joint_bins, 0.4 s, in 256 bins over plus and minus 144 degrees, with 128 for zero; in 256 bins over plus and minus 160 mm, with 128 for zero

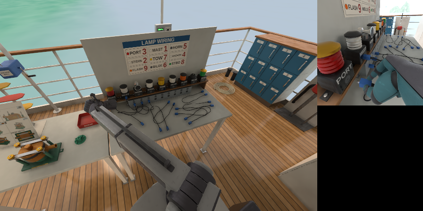R joints -24 86 230 -52 -80 141, 821 167 154, 63 -7 -78, -10 -99 1, 0, tips 15 38 121, 17 62 122, 7 32 70, -8 29 64, -17 31 56. Torso joints 674. Base. Camera 27 136 836, 64 -31 -71, -44 -90 0

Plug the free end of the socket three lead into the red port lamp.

128 128 156 127 124 133 0 128 128 128 128 128 128 128 128 128 128 128 128 128 128 128 128 128 128 128
